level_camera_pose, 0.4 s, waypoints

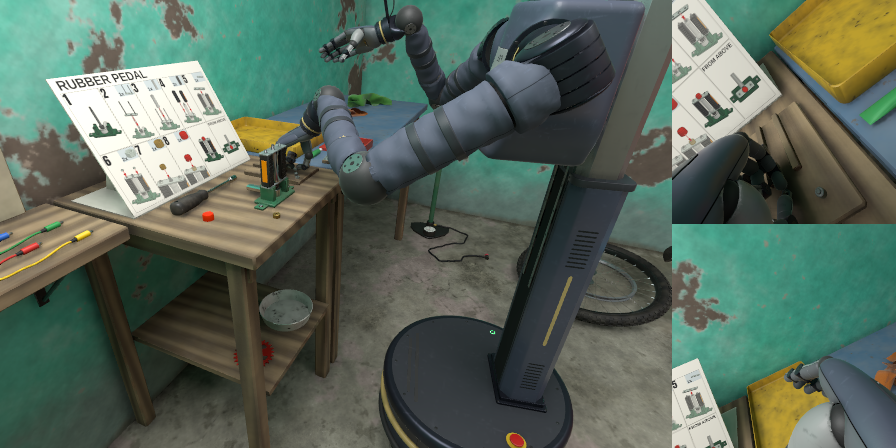R -6 101 1181, -74 57 -36, -48 -7 88, 96, tips 15 -12 123, 21 106 124, 4 106 125, -13 107 122, -28 104 102. L -100 375 985, 0 100 0, 92 0 -40, 0, tips 18 -35 106, 19 -56 107, 7 -43 71, -9 -40 63, -21 -39 57. Base. Camera 1190, 1 48 88, 100 -3 0
R498525545426557464452493588096t500500500i500500500m500500500r500500500l500500500 L475594496500600500592500460000t500500500i500500500m500500500r500500500l500500500 B500500500

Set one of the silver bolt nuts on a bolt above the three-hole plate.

R499525545 L474582495500600500592500460001t501497498i500503498m500500495r500500496l500500497
